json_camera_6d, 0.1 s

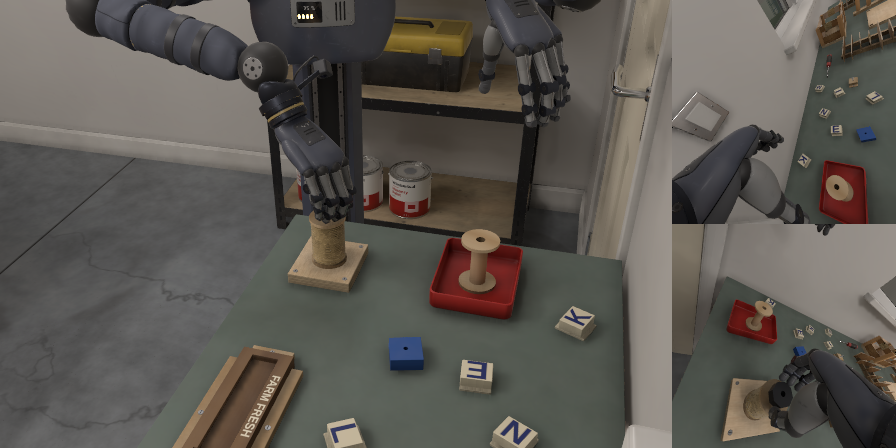R -15 -31 1093, 4 84 54, 70 36 -61, 40, tips 15 21 124, 21 76 125, 4 76 125, -12 74 122, -28 76 109. L 227 -162 941, 3 84 54, -38 -49 79, 96, tips 15 12 123, 21 -106 124, 4 -106 126, -12 -106 122, -28 -103 103. Base. Camera 683, -4 -84 -54
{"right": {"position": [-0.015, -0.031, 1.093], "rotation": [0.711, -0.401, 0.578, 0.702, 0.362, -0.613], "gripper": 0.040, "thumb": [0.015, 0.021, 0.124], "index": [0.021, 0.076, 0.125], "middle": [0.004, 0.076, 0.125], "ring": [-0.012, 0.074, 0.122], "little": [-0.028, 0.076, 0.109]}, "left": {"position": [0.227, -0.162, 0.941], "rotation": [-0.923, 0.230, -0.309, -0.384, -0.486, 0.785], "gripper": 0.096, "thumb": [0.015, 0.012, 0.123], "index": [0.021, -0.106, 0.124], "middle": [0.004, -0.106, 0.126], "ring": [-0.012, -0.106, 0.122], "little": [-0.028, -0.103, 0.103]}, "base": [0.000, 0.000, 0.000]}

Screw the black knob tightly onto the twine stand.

{"right": {"position": [-0.015, -0.031, 1.093], "rotation": [0.711, -0.401, 0.577, 0.702, 0.362, -0.613], "gripper": 0.023, "thumb": [0.015, 0.030, 0.125], "index": [0.021, 0.065, 0.126], "middle": [0.004, 0.065, 0.126], "ring": [-0.012, 0.066, 0.122], "little": [-0.028, 0.066, 0.109]}, "left": {"position": [0.226, -0.162, 0.941], "rotation": [-0.923, 0.230, -0.309, -0.384, -0.486, 0.785], "gripper": 0.096, "thumb": [0.015, 0.012, 0.124], "index": [0.021, -0.106, 0.125], "middle": [0.004, -0.106, 0.126], "ring": [-0.012, -0.107, 0.122], "little": [-0.028, -0.104, 0.102]}, "base": [0.000, 0.000, 0.000]}
